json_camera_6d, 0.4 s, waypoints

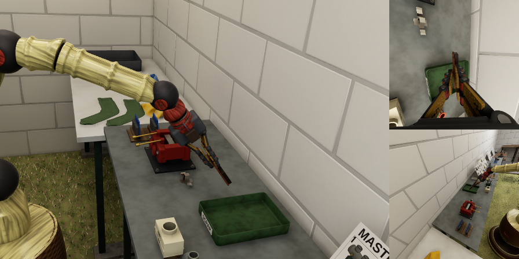R 52 98 1157, 49 68 55, 81 -59 0, 4. Base. Camera 757, 7 -90 -43
{"arm": {"position": [0.052, 0.098, 1.157], "rotation": [-0.325, -0.443, 0.836, 0.810, -0.586, 0.004], "gripper": 0.004}, "base": [0.000, 0.000, 0.000]}

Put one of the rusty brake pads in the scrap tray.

{"arm": {"position": [0.077, 0.126, 1.119], "rotation": [-0.319, -0.435, 0.842, 0.715, -0.694, -0.087], "gripper": 0.000}, "base": [0.000, 0.000, 0.000]}
